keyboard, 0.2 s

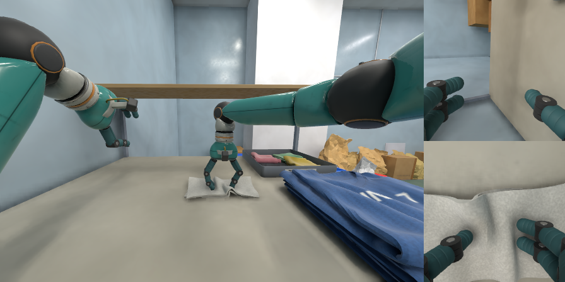R 35 215 448, -3 100 0, -100 -3 -2, 49, tips 0 -33 145, 12 33 146, -12 33 146. L -236 23 398, -2 43 90, 0 90 -43, 69, tips 0 44 145, 12 -42 147, -12 -43 147. Base. Head -6 9. Camera 236, 0 15 99, 100 0 0

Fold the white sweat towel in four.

R> x27 thumb 0 7 -1 index 0 -6 0 middle 0 -6 0
